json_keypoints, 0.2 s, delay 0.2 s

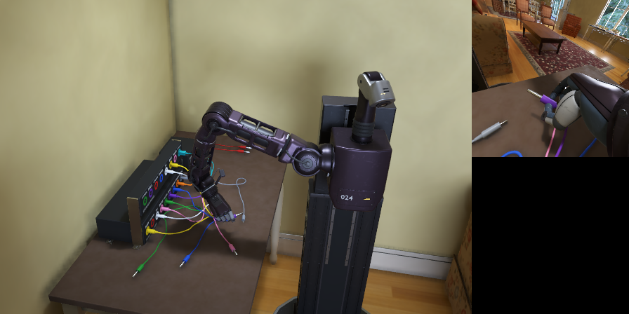R 26 -410 66, -22 36 -91, 85 52 0, 1, tips 15 30 90, 15 50 91, 5 37 53, -8 36 47, -18 35 43. Base. Camera 1341 -248 1054, -87 -10 -48, -12 99 1
{"arm": {"points": [51.9, -453.8, 175.1, 16.8, -415.7, 66.4, 34.8, -404.7, 66.5], "thumb": [15.2, 30.0, 90.0], "index": [15.2, 50.0, 91.2], "middle": [5.4, 37.3, 53.0], "ring": [-8.4, 36.4, 47.1], "little": [-18.1, 34.7, 42.6]}, "base": [0.0, 0.0, 0.000]}

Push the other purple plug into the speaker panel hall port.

{"arm": {"points": [64.9, -464.3, 184.8, 21.2, -436.7, 76.0, 35.0, -422.2, 76.0], "thumb": [17.3, 48.0, 79.7], "index": [19.4, 32.4, 78.9], "middle": [5.5, 36.8, 53.2], "ring": [-8.5, 36.6, 47.0], "little": [-17.6, 34.2, 42.8]}, "base": [-0.2, 0.0, 0.000]}
